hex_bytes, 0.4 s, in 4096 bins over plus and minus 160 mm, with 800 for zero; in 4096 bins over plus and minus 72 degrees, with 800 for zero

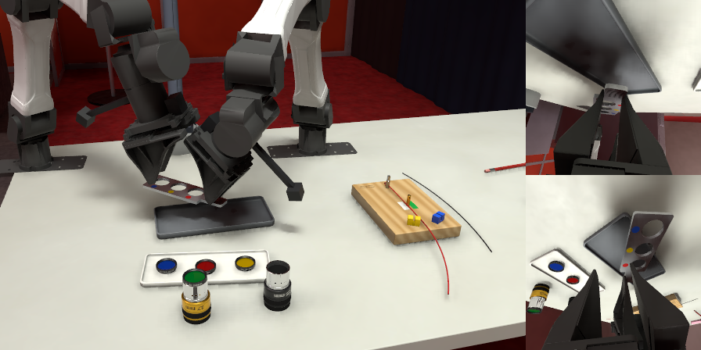R -174 372 773, 33 94 -3, 18 -3 98, 41. L -76 418 776, -57 77 27, -46 -2 -89, 23. Camera 472, 0 44 90, 100 -1 0

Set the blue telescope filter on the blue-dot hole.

6AA4218CB6D17335B27468A57437637FF7F7804D3F
